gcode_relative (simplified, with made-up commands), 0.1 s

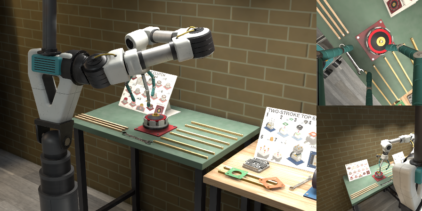R 422 -185 169, 24 1 -97, 29 -95 6, 90, tips 0 -52 200, 44 25 199, -45 26 199. Camera -1306 -1213 827, 83 46 -32, 48 -88 -1

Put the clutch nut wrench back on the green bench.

M2
